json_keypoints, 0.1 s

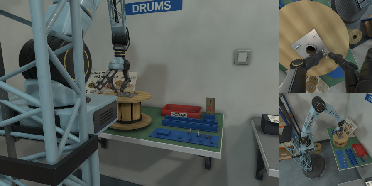R 645 83 1031, -6 4 -100, -76 65 7, 15, tips 0 -19 176, 30 124 157, 0 19 179, -30 125 157. Base. Camera -392 -371 1231, 93 30 -20, 30 -95 -1
{"arm": {"points": [651.9, 78.0, 1150.5, 658.4, 71.8, 1029.5, 631.7, 94.6, 1032.0], "thumb": [0.0, -19.3, 175.9], "index": [30.3, 124.3, 157.4], "middle": [0.0, 19.3, 178.8], "ring": [-30.3, 124.6, 157.2]}, "base": [0.0, 0.0, 0.000]}

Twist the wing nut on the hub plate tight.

{"arm": {"points": [652.0, 78.0, 1150.5, 657.3, 72.8, 1029.7, 633.0, 93.5, 1031.9], "thumb": [0.0, -18.4, 175.9], "index": [30.3, 124.3, 157.5], "middle": [0.0, 16.6, 178.5], "ring": [-30.3, 124.1, 157.8]}, "base": [-0.1, 0.0, 0.000]}
